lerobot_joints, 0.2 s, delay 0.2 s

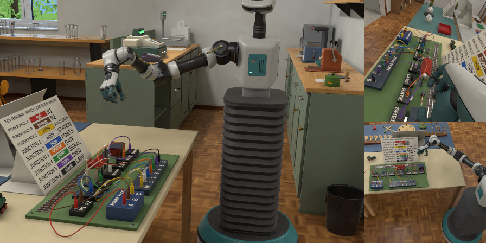R joints 42 61 73 76 -81 3, 524 -565 1002, 7 39 -92, 99 -15 2, 25, tips 17 19 106, 17 75 108, 7 43 74, -10 41 66, -21 39 59. Torso joints 294. Base. Camera 2238 28 1416, -95 -18 -26, -19 98 2
{"j1.pos": 41.8, "j2.pos": 61.3, "j3.pos": 72.7, "j4.pos": 75.9, "j5.pos": -80.9, "j6.pos": 3.1, "grip.pos": 26, "thumb_x.pos": 16.6, "thumb_y.pos": 19.1, "thumb_z.pos": 106.4, "index_x.pos": 16.6, "index_y.pos": 74.9, "index_z.pos": 107.9, "middle_x.pos": 6.5, "middle_y.pos": 43.1, "middle_z.pos": 74.0, "ring_x.pos": -9.6, "ring_y.pos": 40.5, "ring_z.pos": 65.6, "little_x.pos": -21.4, "little_y.pos": 38.9, "little_z.pos": 59.5, "t1.pos": 293.6, "forward.pos": 0.0, "left.pos": 0.0, "turn_left.pos": 0.0}

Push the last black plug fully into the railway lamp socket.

{"j1.pos": 42.0, "j2.pos": 62.1, "j3.pos": 71.3, "j4.pos": 78.2, "j5.pos": -81.4, "j6.pos": 4.1, "grip.pos": 26, "thumb_x.pos": 16.5, "thumb_y.pos": 18.9, "thumb_z.pos": 106.4, "index_x.pos": 16.7, "index_y.pos": 75.2, "index_z.pos": 107.9, "middle_x.pos": 6.5, "middle_y.pos": 43.5, "middle_z.pos": 73.5, "ring_x.pos": -9.6, "ring_y.pos": 40.4, "ring_z.pos": 65.6, "little_x.pos": -20.9, "little_y.pos": 38.7, "little_z.pos": 59.6, "t1.pos": 293.6, "forward.pos": 0.0, "left.pos": 0.0, "turn_left.pos": 0.0}
